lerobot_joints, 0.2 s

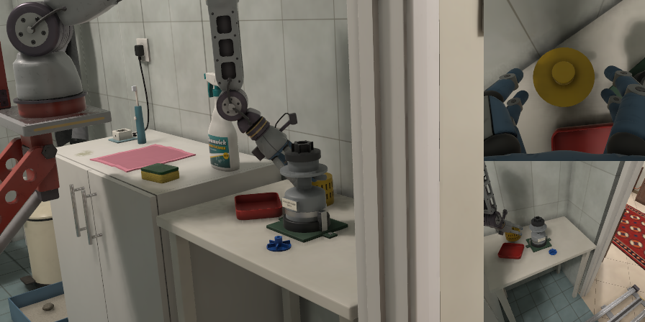R joints 36 62 117 0 -40 90, 680 -354 72, 53 -38 -75, -58 -82 0, 111, tips 18 -64 147, 18 63 147, -18 64 147, -18 -65 147. Torso joints 553. Base. Camera -301 -1610 525, 52 82 -25, 83 -55 -8
{"j1.pos": 36.0, "j2.pos": 62.0, "j3.pos": 117.0, "j4.pos": -0.4, "j5.pos": -40.0, "j6.pos": 89.6, "grip.pos": 88, "thumb_x.pos": 18.2, "thumb_y.pos": -64.4, "thumb_z.pos": 146.6, "index_x.pos": 18.4, "index_y.pos": 63.1, "index_z.pos": 146.9, "middle_x.pos": -18.4, "middle_y.pos": 64.4, "middle_z.pos": 146.9, "ring_x.pos": -18.4, "ring_y.pos": -64.7, "ring_z.pos": 146.9, "t1.pos": 552.8, "forward.pos": 0.0, "left.pos": 0.0, "turn_left.pos": 0.0}

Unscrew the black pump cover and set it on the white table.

{"j1.pos": 36.0, "j2.pos": 58.1, "j3.pos": 121.1, "j4.pos": -0.4, "j5.pos": -40.2, "j6.pos": 89.6, "grip.pos": 89, "thumb_x.pos": 18.1, "thumb_y.pos": -64.7, "thumb_z.pos": 146.6, "index_x.pos": 18.4, "index_y.pos": 63.3, "index_z.pos": 146.9, "middle_x.pos": -18.4, "middle_y.pos": 64.4, "middle_z.pos": 146.8, "ring_x.pos": -18.4, "ring_y.pos": -64.3, "ring_z.pos": 146.9, "t1.pos": 552.8, "forward.pos": 0.0, "left.pos": -0.1, "turn_left.pos": 0.0}
